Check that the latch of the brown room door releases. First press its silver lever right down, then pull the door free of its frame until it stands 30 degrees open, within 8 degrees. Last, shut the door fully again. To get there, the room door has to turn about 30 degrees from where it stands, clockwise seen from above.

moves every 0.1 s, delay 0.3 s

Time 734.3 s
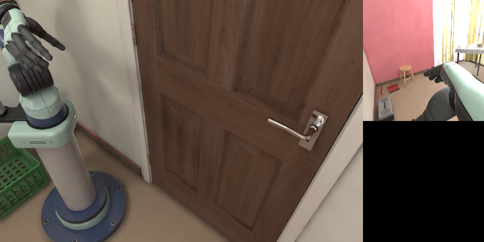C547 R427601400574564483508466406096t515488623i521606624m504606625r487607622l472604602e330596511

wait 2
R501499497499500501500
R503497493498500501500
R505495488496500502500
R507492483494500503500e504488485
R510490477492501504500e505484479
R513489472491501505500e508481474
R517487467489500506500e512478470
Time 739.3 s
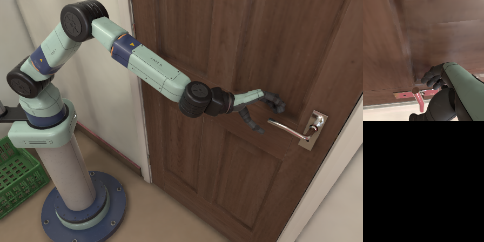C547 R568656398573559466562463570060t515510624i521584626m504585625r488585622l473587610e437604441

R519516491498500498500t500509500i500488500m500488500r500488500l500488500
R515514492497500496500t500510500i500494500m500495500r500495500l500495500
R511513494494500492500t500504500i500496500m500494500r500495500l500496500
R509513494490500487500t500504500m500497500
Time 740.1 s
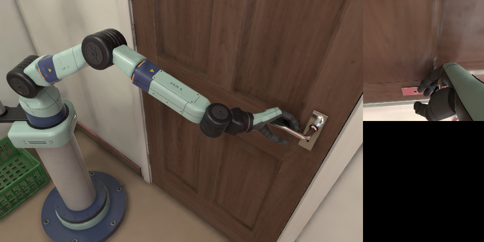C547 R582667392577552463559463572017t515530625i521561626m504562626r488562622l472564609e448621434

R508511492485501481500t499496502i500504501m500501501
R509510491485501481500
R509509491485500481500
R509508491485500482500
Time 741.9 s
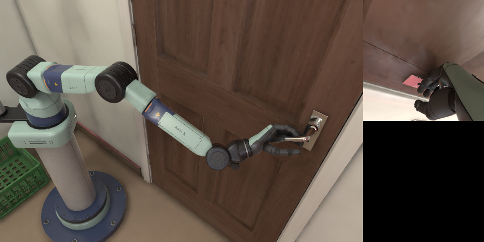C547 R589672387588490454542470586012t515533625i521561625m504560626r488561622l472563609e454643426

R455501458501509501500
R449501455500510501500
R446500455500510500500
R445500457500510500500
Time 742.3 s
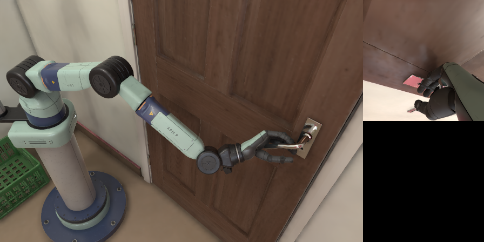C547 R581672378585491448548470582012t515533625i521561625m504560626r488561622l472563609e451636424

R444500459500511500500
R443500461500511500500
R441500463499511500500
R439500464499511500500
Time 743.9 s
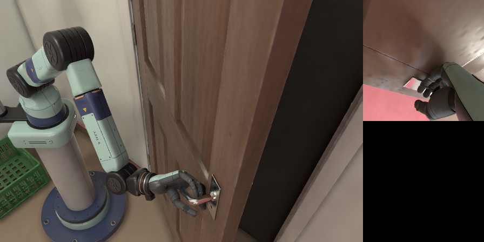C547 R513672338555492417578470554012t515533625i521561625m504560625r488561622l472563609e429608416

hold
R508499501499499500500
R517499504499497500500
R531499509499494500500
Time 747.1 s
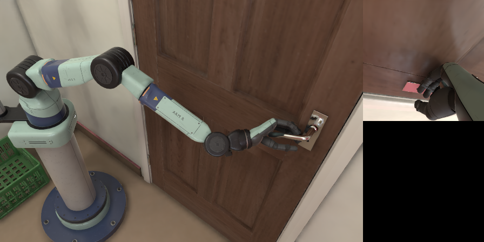C547 R588671390588516456547466581011t515533625i521561625m504558625r488561622l472563609e452633430

R489486505515501519500
R487484505513501517500m500505501
R485484505511501515500
R485485505508501510500m500502501
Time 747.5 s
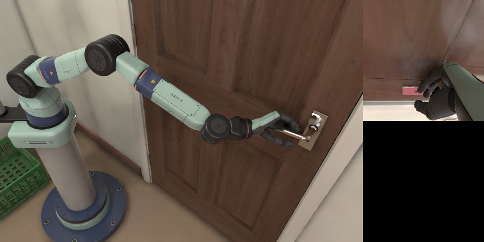C547 R585668392582541461555463575012t515533625i521561625m504560625r488561622l472563609e449624433

R486488505m500498500
hold
Rm500497499
R498499501
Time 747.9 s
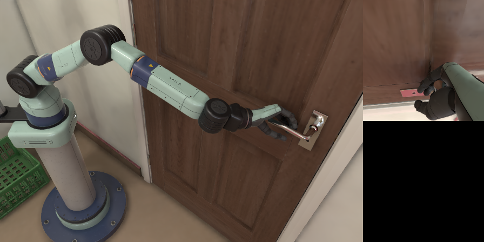C547 R580664394574558466561463570014t515533625i521561625m504564626r488561622l472563609e447618437

hold
hold
R500500500
R495496501t500488500i500511500m500511500r500509500l500512500
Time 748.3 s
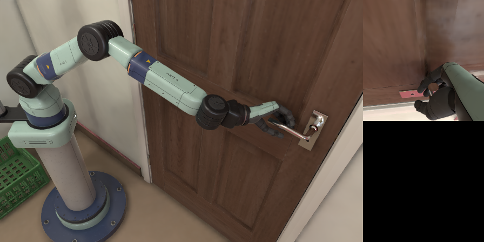C547 R578663395573559466562463570013t515533625i521561625m504561625r488561622l472563609e445615438

R485489504t500483500i500517500m500516500r500516500l499516500
R474480508
R464473512m500508500r500509500l501508500
R456469512l501503500
R450466511
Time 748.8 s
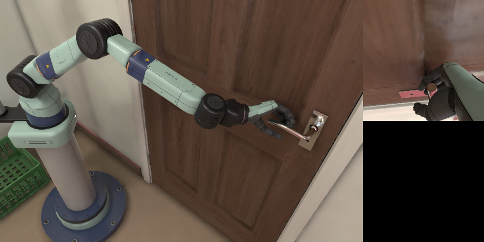C547 R576662396573559466562463570030t515524625i521569625m504569625r487569622l472572610e444613439

R445465506
R441467500
R442471492
R446477485
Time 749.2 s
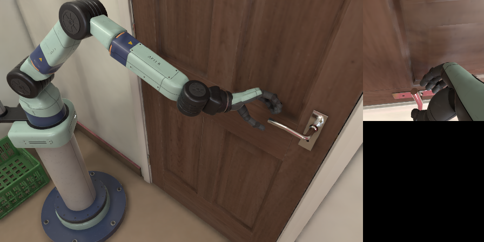C547 R563652399574558466561463570046t515516625i521577625m504577625r487578622l473580610e433599443

R456483483
R467489484
R479493488
hold
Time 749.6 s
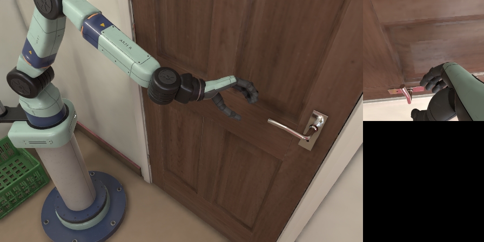C547 R545642398574558466561463570047t515516625i521577625m504577625r487578622l473580610e419587446

hold
R499500498
hold
hold
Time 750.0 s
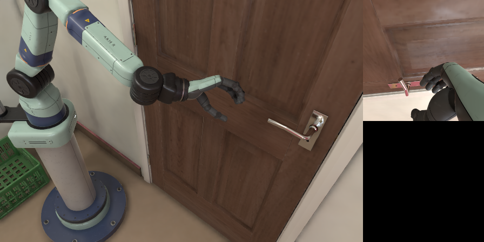C547 R536639393574559466561463570047t515516625i521577625m504577625r487578622l473580610e413584446

hold
hold
hold
hold
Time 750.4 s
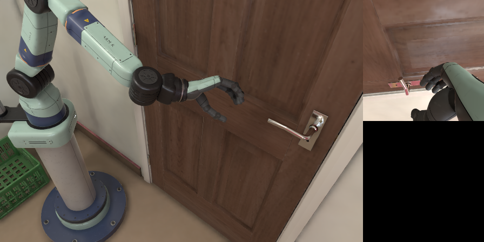C547 R536639393573559466562463570047t515516625i521577625m504577625r487578622l473580610e413584446

hold
hold
hold
hold
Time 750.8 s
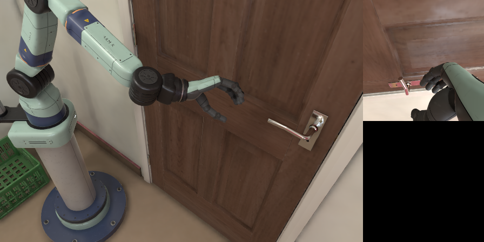C547 R536639393573559466562463570047t515516625i521577625m504577625r487578622l473580610e413584446

hold
hold
hold
hold
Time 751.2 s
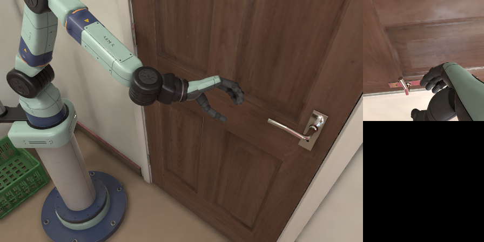C547 R536639393573559466562463570047t515516625i521577625m504577625r487578622l473580610e413584446

done
